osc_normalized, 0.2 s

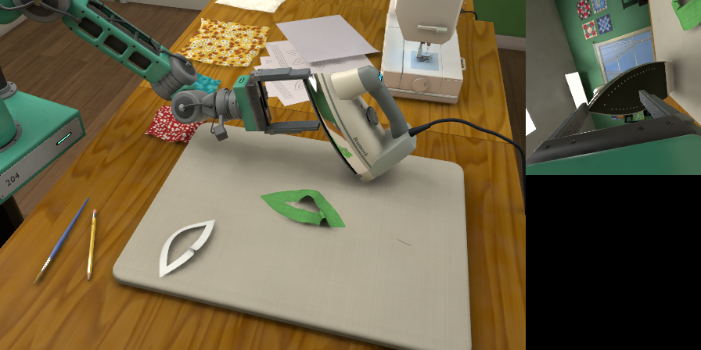R 757 249 174, 96 17 23, 23 4 -97, 110. Camera 1036 -546 730, -32 67 -67, 90 43 0

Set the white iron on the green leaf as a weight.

[-0.170, -0.029, -0.032, -0.008, 0.084, -0.007, -0.99]
